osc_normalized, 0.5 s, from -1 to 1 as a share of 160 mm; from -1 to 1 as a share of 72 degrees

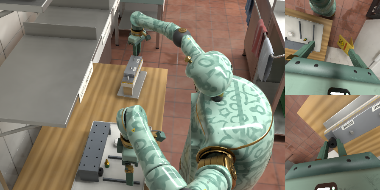R 422 -696 163, 1 0 -100, 45 89 0, 27. L 323 230 352, 0 1 -100, 0 100 1, 110. Base. Camera 233 870 1221, 7 -75 -66, -99 -11 2

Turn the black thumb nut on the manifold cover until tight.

[0.001, 0.002, 0.003, 0.002, 0.000, -0.215, 0.71, 0.000, 0.000, 0.000, 0.000, 0.000, 0.000, -1.00, 0.000, 0.000, 0.000]
